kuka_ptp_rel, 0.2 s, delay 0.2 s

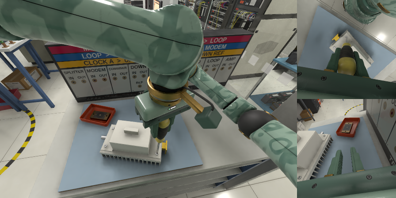R joints 64 26 -47 71 -98 90 86, 566 -56 128, -9 88 -46, 100 10 -1, 20. L joints 128 1 -97 106 145 -92 -33, 323 -62 222, -1 1 -100, -34 94 1, 29. Torso joints 304. Base. Head -7 44. Camera 161 -10 493, 71 -9 -70, -12 -99 0

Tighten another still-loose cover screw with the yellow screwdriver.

R: PTP_REL {A1 0.02, A2 -0.01, A3 -0.01, A4 -0.12, A5 0.03, A6 0.05, A7 -0.11}
L: PTP_REL {A1 -0.70, A2 -0.22, A3 0.06, A4 -0.06, A5 -0.48, A6 -0.37, A7 -1.31}
L: GRIP(0.0)
